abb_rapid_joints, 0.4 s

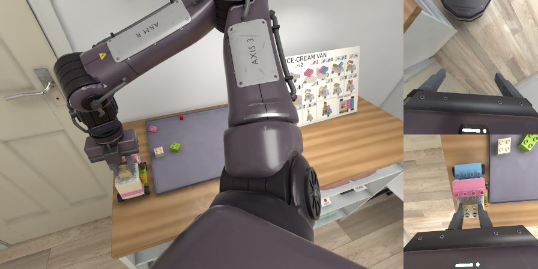R joints -33 136 33 120 -61 27 18, 425 -255 119, 0 0 -100, -71 -70 0, 30. L joints 121 21 -115 93 -76 28 159, 503 90 140, 0 0 -100, 0 100 0, 110. Torso joints 628. Base. Head -63 43. Camera 91 -74 545, 33 -65 -68, -89 -45 0
T_ROB_R: MoveAbsJ [-32.9,136.0,32.7,119.7,-61.4,27.0,18.0], vmax, fine, tool0;
T_ROB_R: g_MoveTo 30.3;
T_ROB_L: MoveAbsJ [120.8,21.2,-114.9,92.6,-75.9,27.9,158.6], vmax, fine, tool0;
T_ROB_L: g_MoveTo 110.0;
Set_torso [628.3];
Set_base [0.0,0.0,0.0];
Set_head [-62.9,43.1];

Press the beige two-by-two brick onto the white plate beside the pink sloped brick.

T_ROB_R: MoveAbsJ [-33.3,136.2,32.6,119.8,-61.1,26.5,18.3], vmax, fine, tool0;
T_ROB_R: g_MoveTo 0.0;
T_ROB_L: MoveAbsJ [120.8,21.1,-114.9,92.4,-75.9,27.9,158.5], vmax, fine, tool0;
Set_base [-0.1,0.1,0.0];
